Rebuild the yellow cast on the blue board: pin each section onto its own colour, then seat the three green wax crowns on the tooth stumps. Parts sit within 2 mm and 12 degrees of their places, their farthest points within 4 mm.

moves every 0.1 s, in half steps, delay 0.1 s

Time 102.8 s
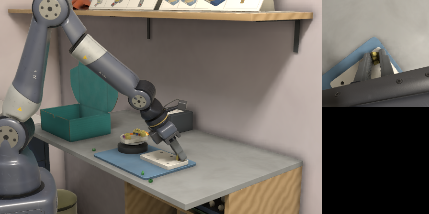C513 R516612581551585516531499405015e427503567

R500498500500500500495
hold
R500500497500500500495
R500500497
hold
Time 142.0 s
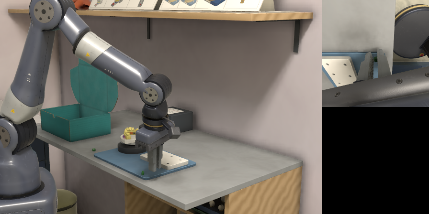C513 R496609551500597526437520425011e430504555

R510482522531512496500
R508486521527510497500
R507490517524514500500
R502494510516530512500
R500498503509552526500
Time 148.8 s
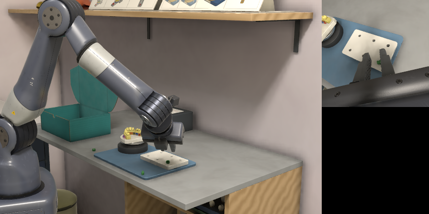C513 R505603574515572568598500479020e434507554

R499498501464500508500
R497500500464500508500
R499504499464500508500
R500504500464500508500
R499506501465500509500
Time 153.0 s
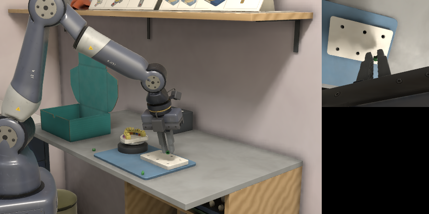C513 R506606577522595520592487462011e424502565

R499494507530512481500
R500496508532512483500
R500498508532512483500
R500498508532510483500
R500500506533510484500
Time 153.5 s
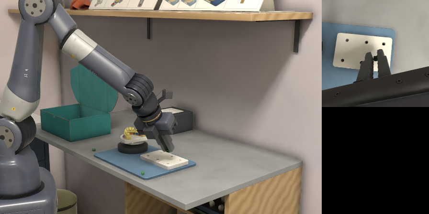C513 R505605579540581543585485449011e421501562

R500502506532510486500
R502502507532510486500
R500504508535510485500
R502508507535508485500
R502510507530506487500
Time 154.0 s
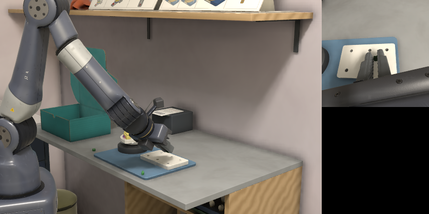C513 R506607581554558561578493438011e428504557

R500510506528506490500
R499512504524504492500
R501514501514504494500
R501510501507502495500
R499502501503500500500
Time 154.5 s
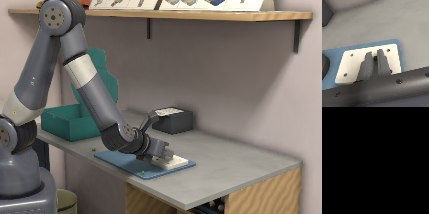C513 R506610582560543568575498434011e438509553

hold
hold
R499502501499500499500
R499504501498500496500
R500506500
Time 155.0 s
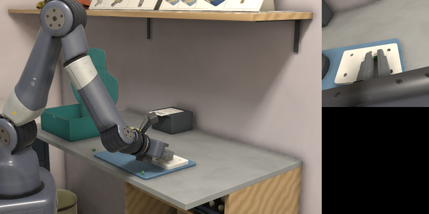C513 R506611583560543567575497434011e438509553

R500506500
hold
R499502499500500500506
hold
hold
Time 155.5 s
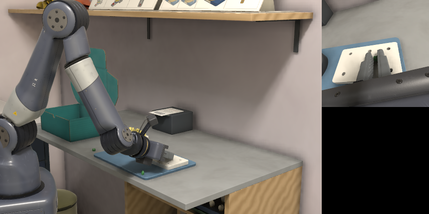C513 R506612582560542567575497434017e439510552

hold
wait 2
R499488501
R499478501499500501500
R499478501491500510500
R500482500481500521503
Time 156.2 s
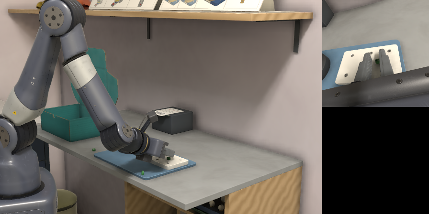C513 R506609583559546566575498434017e434507554

R500490500476502524500
R501496501474502525500
R503502500476502524500
R501504499478502521500
R500508500484502515500
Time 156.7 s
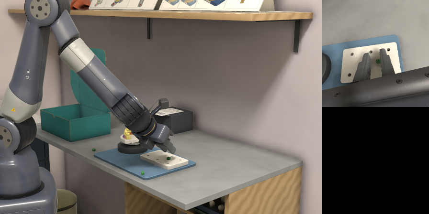C513 R507608583547571552575499433020e425502560

R500510500488502511500
hold
R499502499
hold
hold
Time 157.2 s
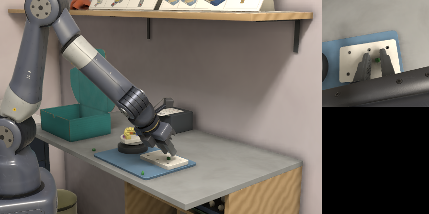C513 R507609582544576548574499433020e425502561

R500508500
R499516499500502500500
R499514499
R499510499
R500504500
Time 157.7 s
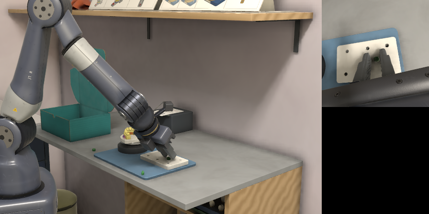C513 R507612582545576547573499432020e427503561

hold
R500498500500500500497
hold
hold
R499500499500500500497
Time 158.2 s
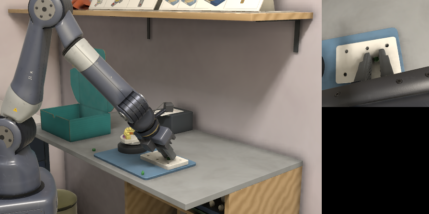C513 R507612582545576547573499432017e428503561

hold
R499500499500500500497
hold
R499500501500500500497
hold
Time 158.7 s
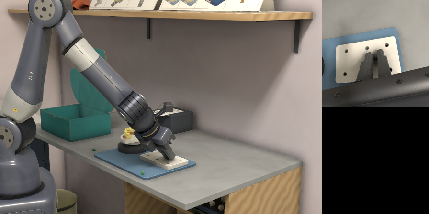C513 R507612582545576547573499432011e428503561

hold
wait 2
R497488500
R495476503499496501500
R484458515496484502500
R472448526492472503500
